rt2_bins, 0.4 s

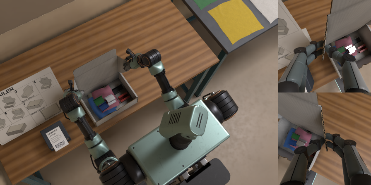R 579 -149 1027, 52 24 -82, 43 -90 1, 0, tips 0 -6 145, 12 8 146, -12 10 147. L 589 157 1027, 50 -28 -82, -50 -87 -1, 0, tips 0 7 145, 12 -8 147, -12 -9 146. Base. Camera -25 294 2476, 27 -26 -93, -57 -82 6

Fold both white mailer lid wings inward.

0 128 128 128 128 128 128 226 128 118 128 128 137 128 128 137 128 128 128 128 128 128 128 228 128 136 128 128 119 128 128 119 128 128 128 128
